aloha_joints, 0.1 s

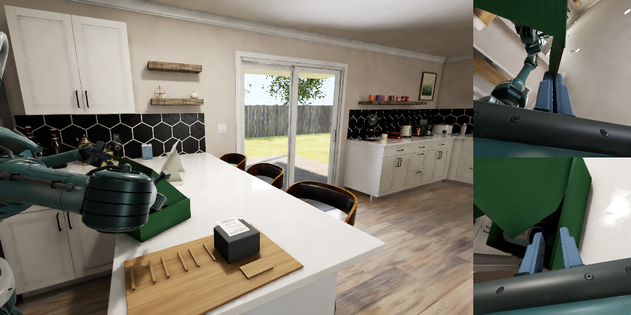R joints 86 76 -105 133 51 -26 63, 426 -163 145, 56 58 -59, 39 -81 -43, 24. L joints 40 60 -39 111 151 -53 49, 411 113 293, -1 -100 0, 55 0 84, 2. Torso joints 497. Base. Camera -3 -851 466, 79 58 -20, 59 -81 -1
[0.705, 1.041, -0.688, 1.939, 2.631, -0.920, 0.854, 0.02, 1.506, 1.321, -1.841, 2.328, 0.885, -0.451, 1.100, 0.22, 0.497, 0.000, 0.000, 0.000]

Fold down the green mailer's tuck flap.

[0.700, 1.044, -0.685, 1.938, 2.635, -0.921, 0.850, 0.03, 1.552, 1.347, -1.906, 2.283, 1.114, -0.334, 0.858, 0.22, 0.496, 0.000, 0.000, 0.000]
